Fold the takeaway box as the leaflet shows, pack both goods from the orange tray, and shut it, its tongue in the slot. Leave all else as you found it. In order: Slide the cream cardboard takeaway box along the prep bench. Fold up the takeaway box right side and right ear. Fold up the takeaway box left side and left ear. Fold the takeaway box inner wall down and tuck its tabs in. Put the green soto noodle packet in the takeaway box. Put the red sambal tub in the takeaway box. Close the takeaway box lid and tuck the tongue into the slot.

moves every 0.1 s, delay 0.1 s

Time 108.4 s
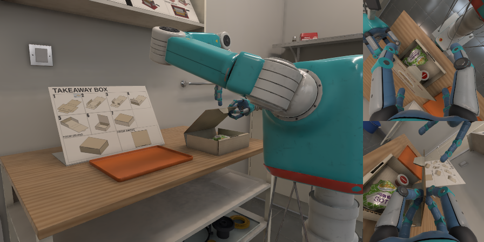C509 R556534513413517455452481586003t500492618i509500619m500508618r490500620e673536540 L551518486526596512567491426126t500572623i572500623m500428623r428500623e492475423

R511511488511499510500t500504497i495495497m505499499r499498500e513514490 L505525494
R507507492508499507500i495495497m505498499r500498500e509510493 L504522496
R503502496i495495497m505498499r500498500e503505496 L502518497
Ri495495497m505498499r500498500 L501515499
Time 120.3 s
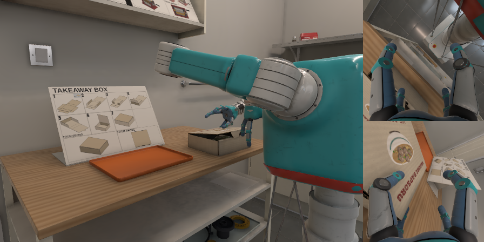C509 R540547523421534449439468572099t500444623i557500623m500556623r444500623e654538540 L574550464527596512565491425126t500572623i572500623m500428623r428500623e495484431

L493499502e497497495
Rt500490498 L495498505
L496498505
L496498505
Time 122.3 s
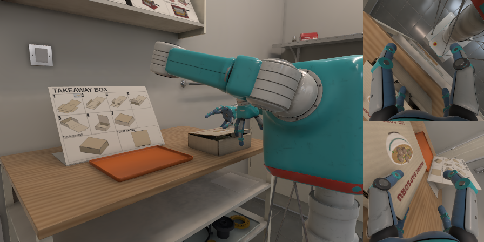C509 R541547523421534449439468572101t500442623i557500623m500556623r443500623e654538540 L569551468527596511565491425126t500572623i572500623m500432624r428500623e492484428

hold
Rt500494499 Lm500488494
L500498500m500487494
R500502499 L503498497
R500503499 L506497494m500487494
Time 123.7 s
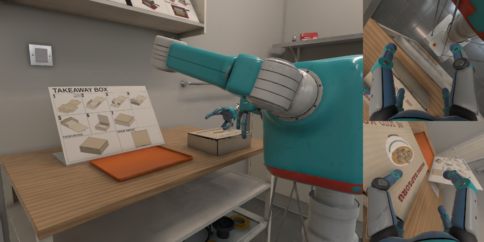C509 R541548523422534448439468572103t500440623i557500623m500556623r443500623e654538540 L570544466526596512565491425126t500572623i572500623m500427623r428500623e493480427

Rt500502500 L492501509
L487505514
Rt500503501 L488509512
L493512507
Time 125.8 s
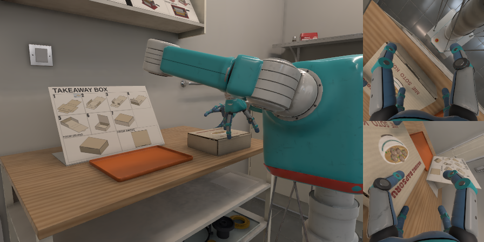C509 R540544526422535448438471573099t500444623i557500623m500556623r443500623e652536541 L556545472526596512565491425126t500572623i572500623m500429624r428500623e487483420

R522474514485500487500 L458485493
R524471515484500487500 L457486493
R523473514485500487500 L457486493e490497469
R520476512487500489500 L460486493e493495472
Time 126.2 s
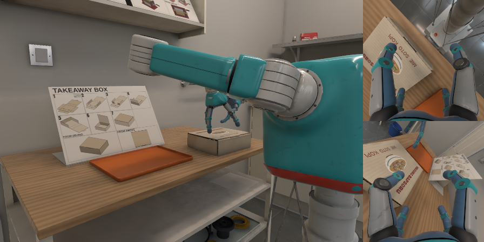C509 R549534532428536441435498576099t500444623i557500623m500556623r443500623e655528544 L538539470526596512565491425126t500572623i572500623m500428623r428500623e480483406

R515482509490499492500 L468488494
R510488505494499495500 L478492496
R505494502497500497500 L490496498
hold
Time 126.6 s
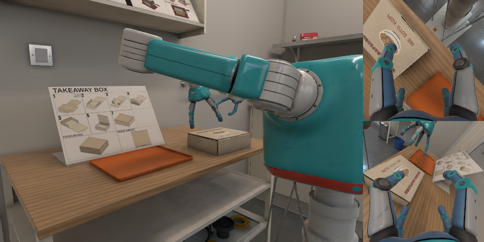C509 R555526536433536435436518575099t500444623i557500623m500556623r443500623e657523545 L523535467526596511565491425126t500572623i572500623m500428623r428500623e477482396

hold
hold
hold
hold
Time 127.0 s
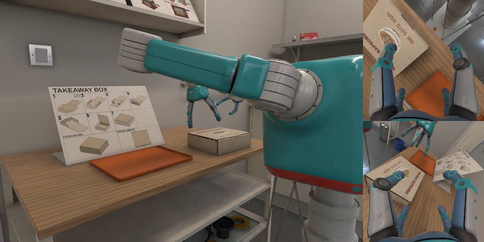C509 R556526536434536435437519575099t500444623i557500623m500556623r443500623e657522545 L523534467526596511565491425126t500572623i572500623m500428623r428500623e477482396

R501499499
L501499499
R501499499
hold
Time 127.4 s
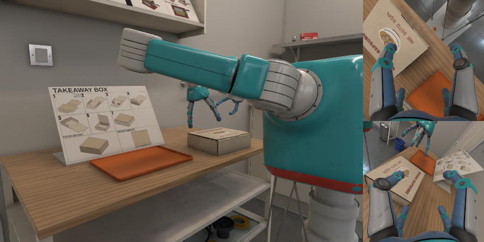C509 R556526536434536435437519575099t500444623i557500623m500556623r443500623e657522545 L523535467526596511565491425126t500572623i572500623m500428623r428500623e477482396

hold
hold
hold
hold
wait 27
done
